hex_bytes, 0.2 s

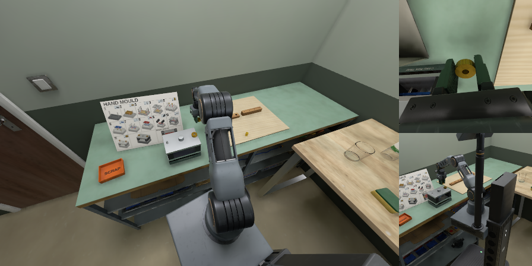R -5 588 653, 0 100 -1, 91 1 41, 31. Base. Head -28 48. Camera 696, 0 74 67, 100 0 0

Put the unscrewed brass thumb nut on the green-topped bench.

86B8D89888087FEA68C9B800800800800800
